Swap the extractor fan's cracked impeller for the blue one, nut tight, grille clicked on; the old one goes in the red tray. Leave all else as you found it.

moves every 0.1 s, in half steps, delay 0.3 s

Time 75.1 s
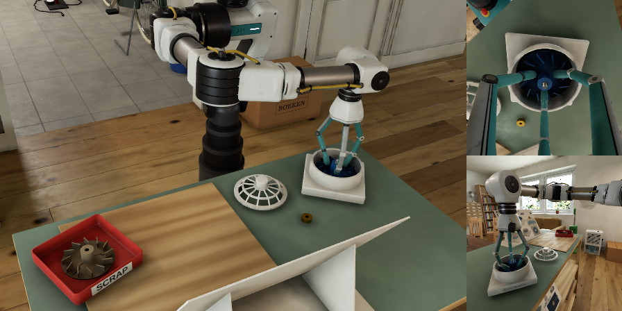C535 R584691518501600496581497441041t500474700i523514699m477514700e503614484

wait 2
R501478502
R501456502503500500500
R498426494506500501500
R489416481507500503500e476464497
R472432453506500501500e453472489
R456462426e433488481
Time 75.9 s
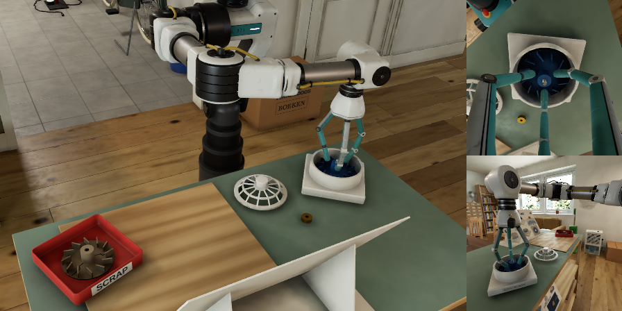C535 R584685518501600498581498441041t500473699i523514699m477513699e502611484

R445490407
R442500399
R442502399
R443504401
R444514402
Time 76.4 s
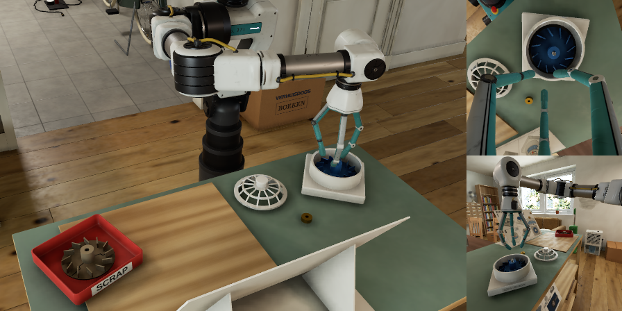C535 R575677502500600501581500441041t500473699i523514699m477513699e488608480

R447528410
R457550428
R471568452
R486568476
R496552491
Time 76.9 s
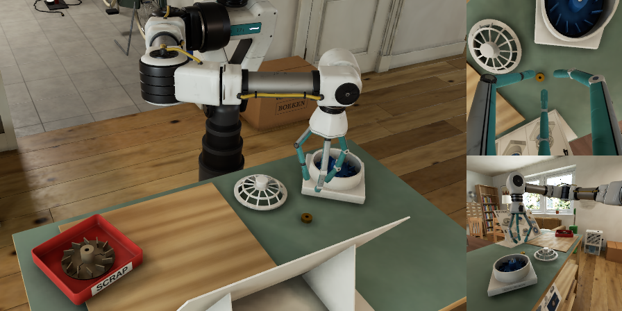C535 R563682481500600501581500441041t500473699i523514699m477513699e474612477

R500530500
hold
hold
hold
R501514502
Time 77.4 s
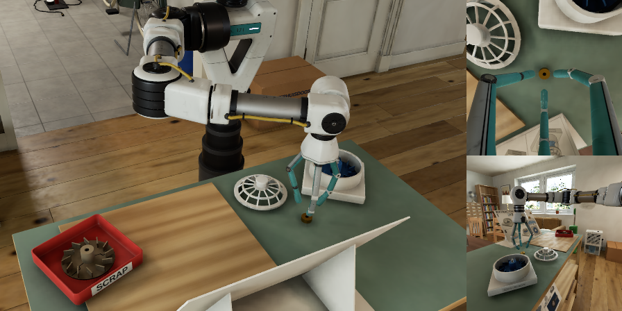C535 R561692477500600501581500441041t500473699i523514699m477513699e472618477

R501530502e502510499
R501540502
R502538503t500503500i498499500m502499500
R502534503t500505500i496498500m504498500
R501528502t500505500
R501518502t500505500i496498500m504498500
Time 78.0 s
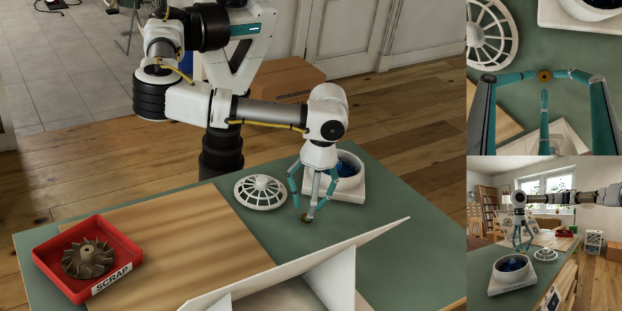C535 R561698477500600501581500441041t500473699i523514699m477513699e472620476

Rt500505500i496498500m503498500
Rt500505500i496498500m503498500
Rt500505500i496497500m503498500
Rt500501500i496497500m504498500
Rt500505498i495497498m505497498
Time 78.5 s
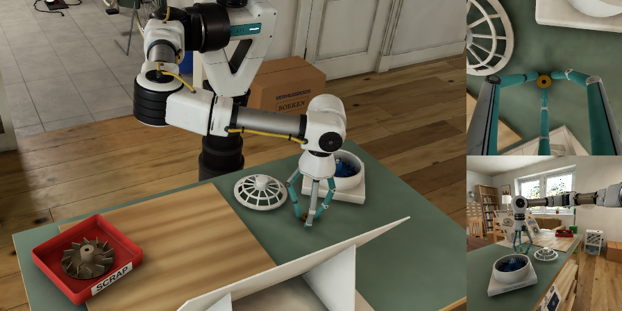C535 R561703477500600500581500441027t500481700i517510699m482510699e472622476

Rt500512495i486492494m514492494
R500494503t500519493i477487490m522487490
R500472503t500519493i476486490m523486490
R501444504
R503412508t500517494
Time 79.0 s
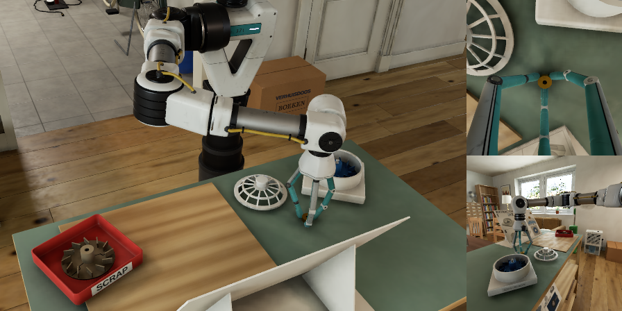C535 R561703477500600500581500441022t500485698i515509699m484510699e472622476

R508390514498498501500
R520392535498488501500
R535412561498478501500
R552446588500468500500
R562472606501462502500
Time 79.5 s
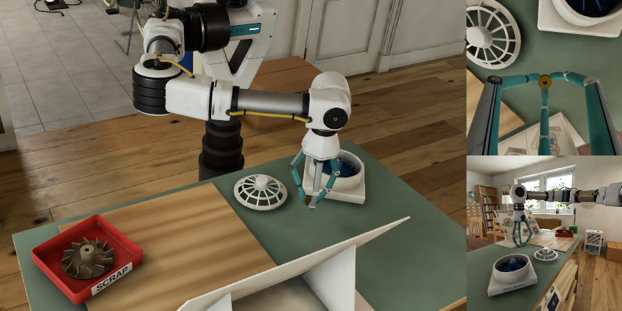C535 R562685479500600500582500443022t500485698i515509699m484510699e473614477

R566490615501460502500
R567498617500458500500e583492518
R566500615500460500500
R561500609500462500500
R547508584500472500500
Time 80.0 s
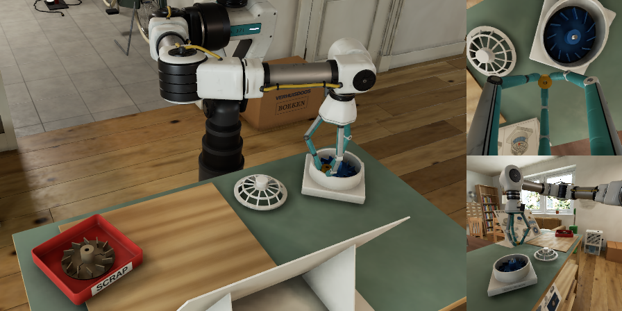C535 R575678501500600500595500468021t500485698i515509699m485510699e489610480

R532514556502482499500
R514512527502490499500
R505504511
hold
hold
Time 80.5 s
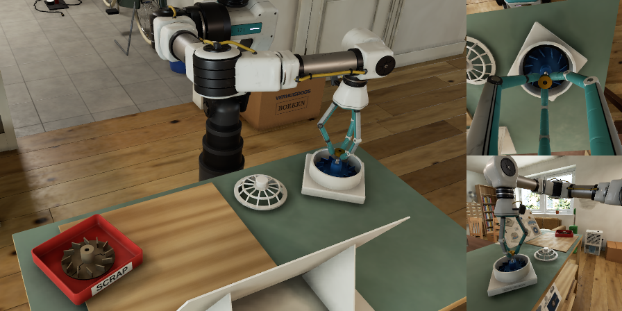C535 R584680518500600500599500488021t500485698i515509699m485510699e502610484

R500508503
R498518501
R497522502
R500518503
R501514504
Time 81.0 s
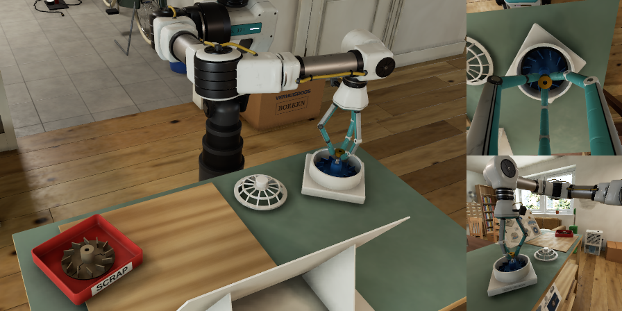C535 R584682518500600500599500488021t500485698i515509699m485510699e502611484

R502514503
hold
hold
hold
R500502503500544500500
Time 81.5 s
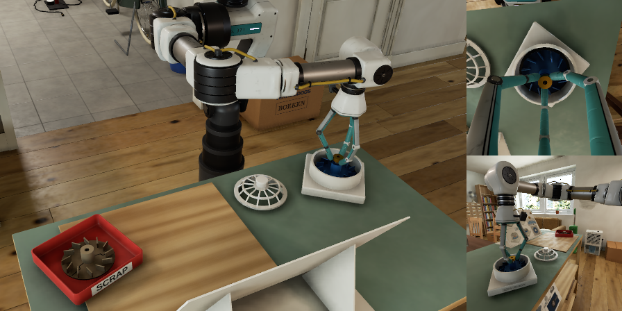C535 R584685518500600500599500488021t500485698i515509699m484510699e502613483

R500502503500588500500
R500500503500620500500
R500500503500628500500t500516495i475487490m522485491e498486501
R500502503500630500500
R500502503500632500500
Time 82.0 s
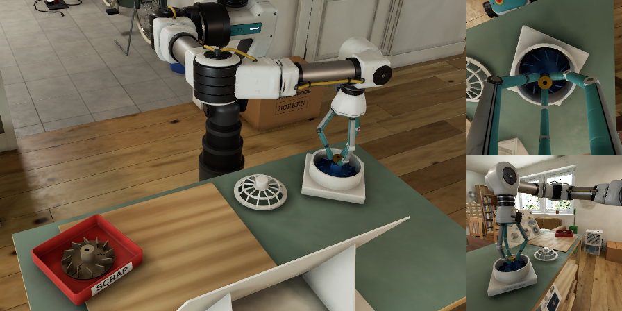C535 R584685518500600500586500450021t500485698i515509699m485510698e502612483

R498500501500630500500
R498500501500630500500
R498502501500630500500
R498502501500630500500e500484503
R498502501500630500500
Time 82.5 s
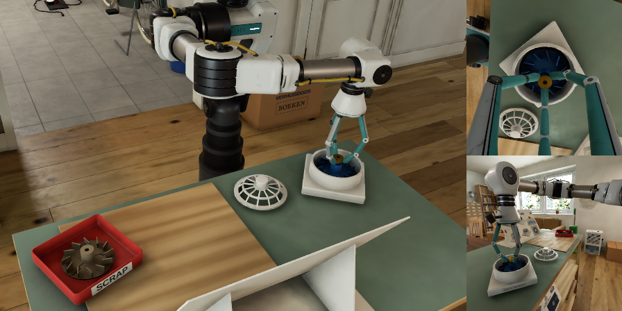C535 R584685518501600500505500400021t500484699i516509699m486510698e502609484

R497500502500630500500i474489489m520485491
R497502502500632500500
R497502502501632502500
R497500502501630502500e501482504
R498500504500630500500
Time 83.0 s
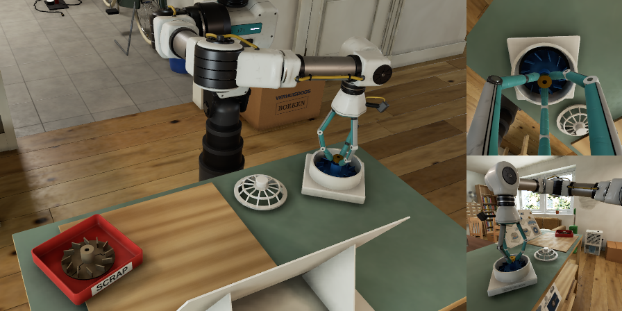C535 R584685518501600500419500442021t500483699i515508699m485509698e502605484

R498500504500630500500
R498500504500630500500
R498500504500630500500
R498500504500630500500i477489490e502480506
R498500504500630500500
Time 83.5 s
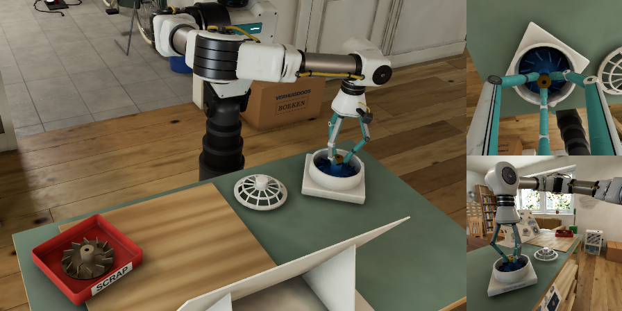C535 R584685518500600500407500537021t500483699i514508698m484508698e502601485

R498500504502630499500
R499500506502630499500e501474509
R498500504502630499500
R501500504501630502500t500518494i478488491m523488491
R501500504501630502500
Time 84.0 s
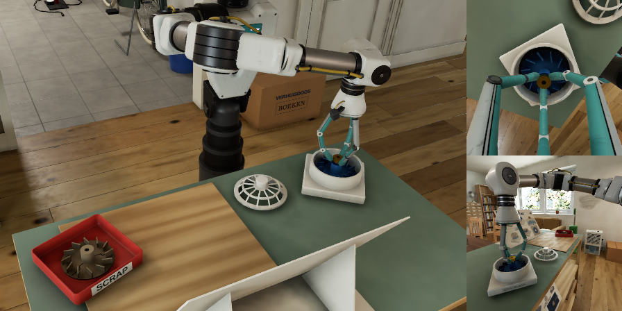C535 R584686518501600500480500598021t500483699i514509698m484507698e502596487

R500500503500630500500
R500500503500622500500
R500500503500584500500
R500500503500542500500
Ri479486491m524487490
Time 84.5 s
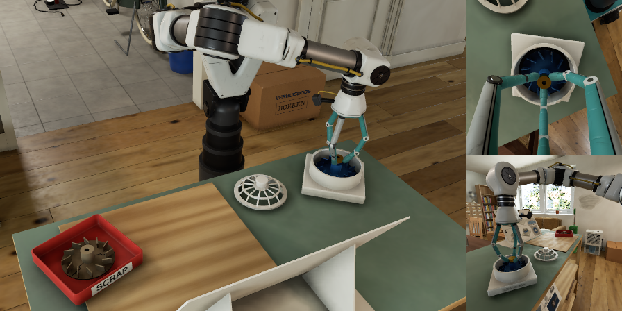C535 R584686518500600499571500571021t500484699i514509698m484509699e503589490

hold
hold
R502498503t500513496i484490494m518490493
R504496502t500504499i494496498m506496498
R504496502500498500500t500499500i500501500m499500500
R502498503500496500500t500499500i501501500m499501500
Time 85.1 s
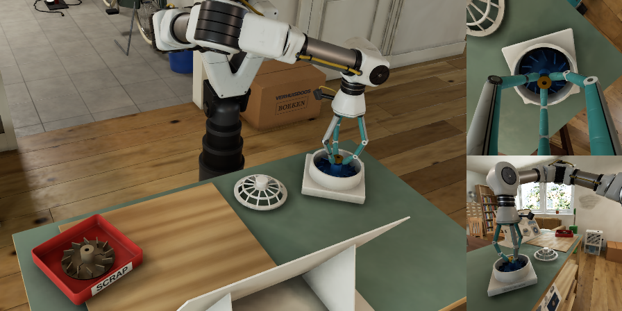C535 R584686518500600499583500556022t500484699i514509698m484509699e503588491

R502498503500488500500t500499500i501501500m498501500
R501498502500474500500t500499500i501501500m498501500
R501498502500438500500t500495500i504502500m496503500
R501498502500404500500t500494500i504502500m497502500
R501498502500382500500i504502500e496526488
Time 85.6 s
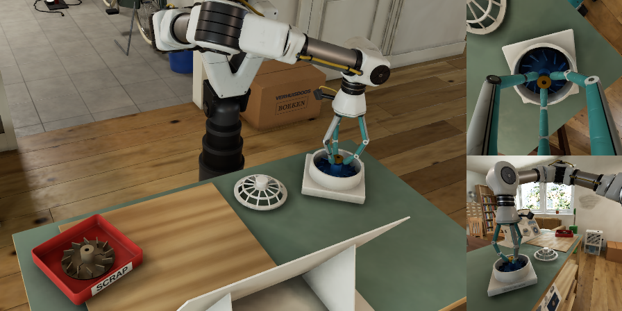C535 R584685518500600500578500562027t500481699i516510699m481510699e503588490

R501500502498374501500m500501500
R502498503498372501500
R501500504498370501500
R501498502500370500500
R501498502498370501500
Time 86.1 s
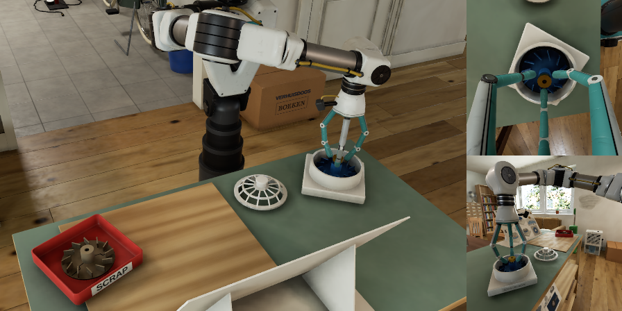C535 R584685518500600500506500600037t500475699i521513699m479512699e502594488

R501498504498372501500
R501498504498372501500
R501498502500372500500
R498498501500370500500
R501498502500370500500
